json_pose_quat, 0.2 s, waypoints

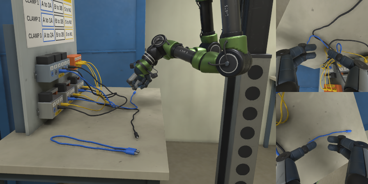R 424 -136 94, 47 -42 -77, -16 -91 39, 26, tips 0 -22 130, 12 21 130, -12 21 131. L 393 48 133, 28 -27 -92, 68 73 0, 26, tips 0 22 130, 12 -21 130, -12 -21 130. Base. Camera 289 1188 405, 8 -97 -25, -100 -9 1
{"right": {"position": [0.424, -0.136, 0.094], "rotation": [0.216, 0.941, -0.025, 0.257], "gripper": 0.026, "thumb": [0.000, -0.022, 0.130], "index": [0.012, 0.021, 0.130], "middle": [-0.012, 0.021, 0.131]}, "left": {"position": [0.393, 0.048, 0.133], "rotation": [0.183, 0.360, 0.912, -0.074], "gripper": 0.026, "thumb": [0.000, 0.022, 0.130], "index": [0.012, -0.021, 0.130], "middle": [-0.012, -0.021, 0.130]}, "base": [0.000, 0.000, 0.000]}

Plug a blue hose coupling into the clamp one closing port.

{"right": {"position": [0.424, -0.136, 0.095], "rotation": [0.217, 0.941, -0.025, 0.258], "gripper": 0.025, "middle": [-0.012, 0.021, 0.130]}, "left": {"position": [0.392, 0.048, 0.133], "rotation": [0.184, 0.360, 0.912, -0.075]}, "base": [0.002, 0.034, 0.112]}
